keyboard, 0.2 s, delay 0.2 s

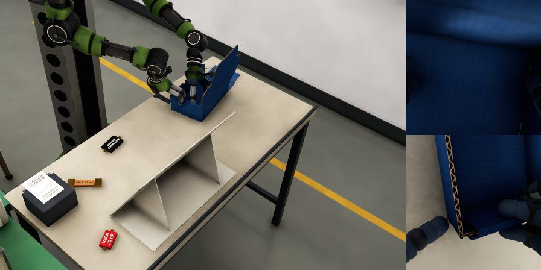R -44 1172 1397, 54 84 4, 76 -47 -45, 45, tips 0 -32 130, 12 31 131, -12 31 131. L 61 1181 1427, 28 93 -24, -44 -10 -89, 115, tips 0 65 147, 12 -69 146, -12 -65 148. Base. Camera 2012, 4 69 72, 100 -5 0

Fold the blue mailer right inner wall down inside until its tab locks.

R> d2 r9 w4 i4 e5 x2 L> z11 thumb 0 2 -1 middle 0 -1 -1
